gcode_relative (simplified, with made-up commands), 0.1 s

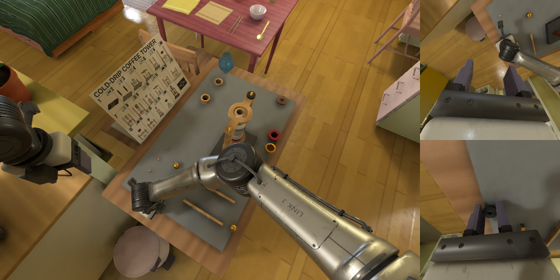R 394 143 32, 1 0 -100, 70 -71 1, 25. L 435 239 416, 0 0 -100, 3 -100 0, 61. Base. Head -15 63. Camera 221 -16 837, 43 -11 -89, -25 -97 0

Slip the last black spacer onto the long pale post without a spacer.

T1 G91 G1 X1.7 Y-3.4 Z17.3 A0.0 B0.0 C0.0 S19.9
